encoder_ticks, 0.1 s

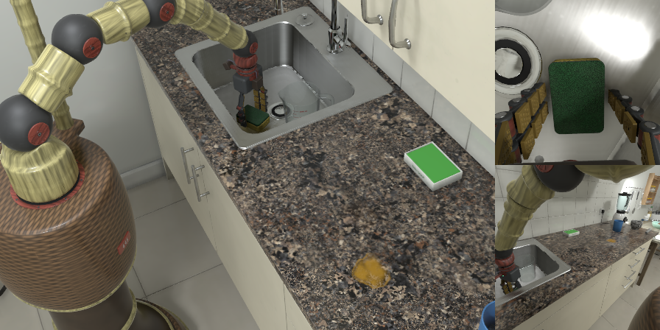R joints -68 59 28 53 -1 40 86, 307 670 774, 1 0 -100, -31 -95 0, 80. Torso joints 327. Camera 973 -871 2252, -29 64 -71, 94 34 -8
1277,2719,2363,2651,2039,2499,3031,80,327

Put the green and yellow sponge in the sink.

1277,2697,2365,2665,2039,2506,3031,80,327
